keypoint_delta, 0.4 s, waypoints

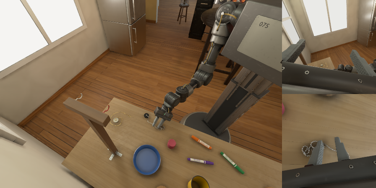R 70 781 376, -46 77 -45, -88 -44 16, 28. L 392 128 209, -75 7 65, 62 39 68, 110. Camera 812, -3 77 64, 100 4 0

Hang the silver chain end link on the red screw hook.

R500508500500501499500501499 L500500500
